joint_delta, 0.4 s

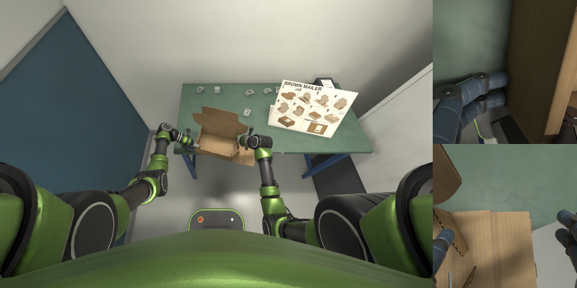R joints -3 -5 102 23 -65 93, 541 -198 89, 42 -28 -86, -27 -94 18, 116, tips 0 -68 145, 12 66 146, -12 66 146. L joints 7 19 54 58 -96 61, 538 135 12, 2 -37 -93, -24 -90 36, 3, tips 0 15 144, 12 -5 142, -12 -5 140. Torso joints 746. Base. Head 0 62. Camera 93 1 913, 47 0 -88, 0 -100 0

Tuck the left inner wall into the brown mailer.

R461506535472475557499t500500501i500499500m500501500 L500503474504513483497t500473486i500512494m500511497 T499 B500500500
